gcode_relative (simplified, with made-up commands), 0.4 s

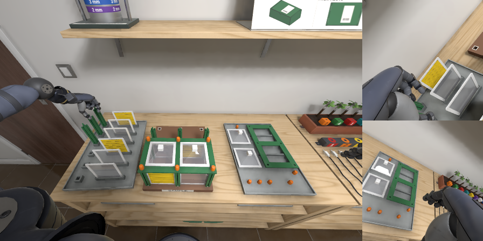R 420 -370 350, 0 0 -100, 100 0 0, 96, tips 15 -12 123, 21 106 124, 4 106 125, -13 107 122, -28 104 102. L 465 583 260, 1 -1 -100, -100 3 -1, 23, tips 15 -21 124, 15 -74 126, 6 -43 74, -10 -40 66, -21 -39 60. Base. Head 18 44. Camera 128 26 691, 68 22 -70, 31 -95 0

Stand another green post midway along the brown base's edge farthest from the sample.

T2 G91 G1 X-20.3 Y59.4 Z-27.7 A0.1 B0.0 C15.8 S22.7
